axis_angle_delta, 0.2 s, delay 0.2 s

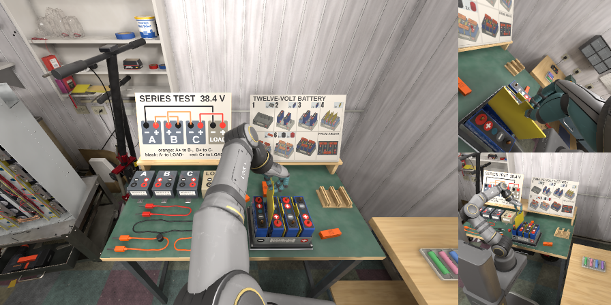R 395 80 246, 0 0 -100, 13 -99 0, 0, tips 13 33 105, 18 46 105, 3 44 105. Base. Camera 23 170 689, 76 9 -65, 12 -99 0

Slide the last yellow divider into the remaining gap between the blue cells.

position: 0.0 0.2 -0.5; rotation: 0.71 0.70 -0.08 0.2; thumb: 0.0 0.7 -0.2; index: 0.0 -0.4 -0.1; middle: 0.0 -0.4 -0.2
base: 0.0 0.0 0.0
